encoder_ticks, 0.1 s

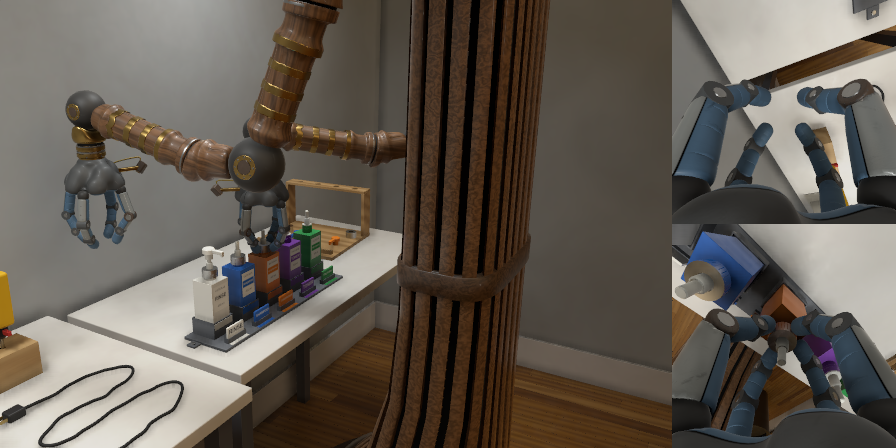R joints -31 -3 -11 104 -1 -101 134, 395 54 165, 0 0 -100, -3 -100 0, 32, tips 0 -28 179, 25 0 179, 6 23 179, -26 7 179. L joints 31 13 -22 95 5 -107 17, 614 364 235, 0 -1 -100, -91 -43 0, 50, tips 0 35 178, 34 0 179, 0 -35 179, -35 0 179. Torso joints 643. Base. Camera -549 1271 698, 49 -82 -30, -86 -52 0
1692,2009,1919,3234,2040,902,3574,32,0,-28,179,25,0,179,6,23,179,-26,7,179,2402,2201,1801,3129,2110,827,2240,50,0,35,178,34,0,179,0,-35,179,-35,0,179,643,0,0,2048

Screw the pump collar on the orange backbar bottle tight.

1691,2010,1921,3237,2041,897,3511,34,0,-29,178,27,-4,178,6,26,178,-27,6,179,2402,2202,1801,3128,2111,827,2240,51,0,35,179,35,0,178,0,-35,178,-35,0,178,643,0,0,2048
